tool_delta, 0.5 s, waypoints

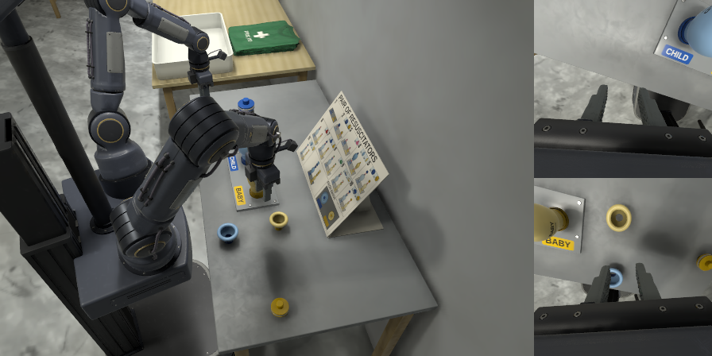R -20 816 734, 0 100 0, 50 0 -87, 34. L -236 807 1191, 0 100 0, 44 0 -90, 42. Base. Camera 1749, -1 72 70, 100 1 0

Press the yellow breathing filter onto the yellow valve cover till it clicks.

R441662587500500506500 L500500500500500500500 B500500500
